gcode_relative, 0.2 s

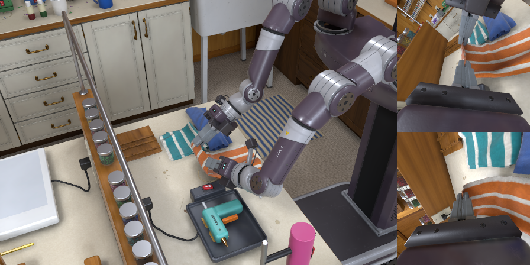R 621 -30 893, 79 1 -61, -61 -1 -79, 3. L 619 70 890, 31 -89 -35, -66 6 -74, 3. Base. Camera 948 925 1780, -25 -72 -64, -93 36 -4

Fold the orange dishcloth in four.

T1 G91 G1 X-4.7 Y0.8 Z0.0 A0.1 B0.1 C0.2 S0.0
T2 G91 G1 X-4.9 Y0.2 Z0.0 A-0.2 B0.2 C0.0 S4.3
